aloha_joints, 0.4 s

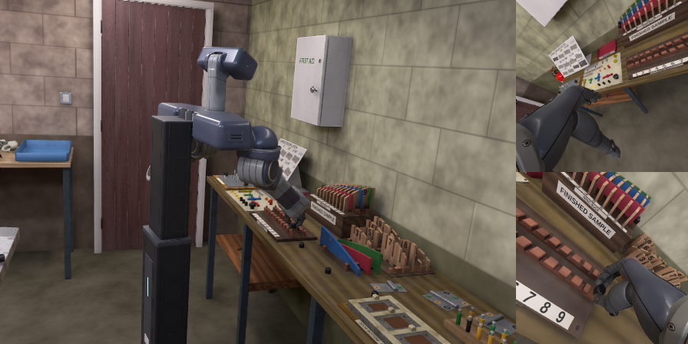R joints -33 60 -57 45 9 -78 80, 516 211 66, 3 2 -100, 100 -9 3, 13, tips 14 34 124, 24 62 125, 6 62 126, -10 43 56, -22 42 51. L joints 107 59 -29 91 66 -109 -28, 221 611 288, -1 0 -100, -97 -26 1, 96, tips 15 12 123, 21 -106 124, 4 -106 125, -13 -107 122, -28 -104 102. Torso joints 671. Base. Camera -587 -1375 710, 49 85 -22, 87 -48 7
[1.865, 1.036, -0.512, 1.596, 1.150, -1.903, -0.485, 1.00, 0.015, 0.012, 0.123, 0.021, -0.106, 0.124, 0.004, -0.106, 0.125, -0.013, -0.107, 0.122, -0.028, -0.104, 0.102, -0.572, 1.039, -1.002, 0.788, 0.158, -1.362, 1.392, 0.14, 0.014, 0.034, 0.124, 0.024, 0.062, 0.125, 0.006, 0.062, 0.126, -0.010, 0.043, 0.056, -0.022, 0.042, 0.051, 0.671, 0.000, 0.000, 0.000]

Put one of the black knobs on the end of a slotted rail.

[1.865, 1.036, -0.512, 1.596, 1.150, -1.903, -0.485, 1.00, 0.015, 0.012, 0.123, 0.021, -0.106, 0.124, 0.004, -0.106, 0.125, -0.013, -0.107, 0.122, -0.028, -0.104, 0.102, -0.574, 1.020, -1.007, 0.774, 0.143, -1.333, 1.410, 0.00, 0.016, 0.051, 0.119, 0.022, 0.054, 0.123, 0.006, 0.052, 0.122, -0.010, 0.043, 0.055, -0.021, 0.042, 0.052, 0.671, 0.000, 0.000, 0.000]
